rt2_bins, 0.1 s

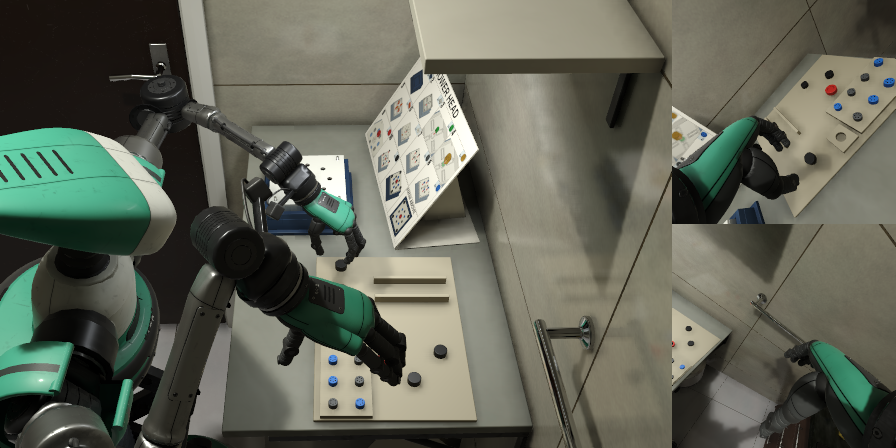R 439 -272 484, 0 0 -100, 100 0 0, 96, tips 15 -12 123, 21 106 124, 4 106 125, -13 107 122, -28 104 102. L 441 252 111, 1 0 -100, -96 27 -1, 42, tips 15 -18 124, 24 -75 125, 7 -75 125, -10 -40 66, -22 -40 59. Base. Camera 427 -762 1154, 1 72 -69, 100 -1 1

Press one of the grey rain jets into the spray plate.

0 128 128 128 128 128 128 0 128 128 128 128 128 128 128 128 128 128 128 128 128 128 128 132 110 126 128 128 122 143 128 128 128 128 128 128 128 128 128 128 128 128 128 128 128 128 128 128
